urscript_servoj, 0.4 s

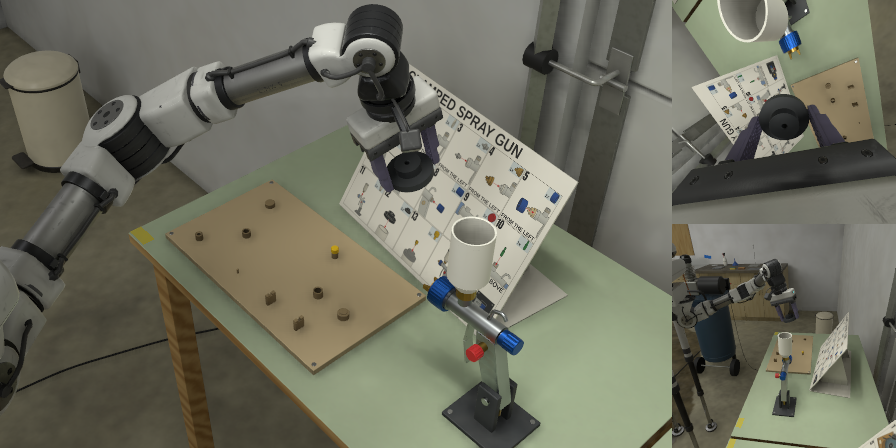R joints -13 106 66 77 -87 -104 -127, 783 -271 340, 29 -11 -95, -83 46 -30, 64. Torso joints 627. Base. Camera -36 -702 1030, 63 42 -65, 55 -83 -1
servoj([-0.2193, 1.8451, 1.1504, 1.3492, -1.5257, -1.8196, -2.2184])
rq_move(106)
set_torso([0.627])
set_base([0.000, 0.000, 0.0000])

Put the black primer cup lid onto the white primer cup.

servoj([0.1582, 1.9306, 1.2409, 0.8605, -1.6153, -2.0006, -2.5949])
rq_move(120)
set_torso([0.628])
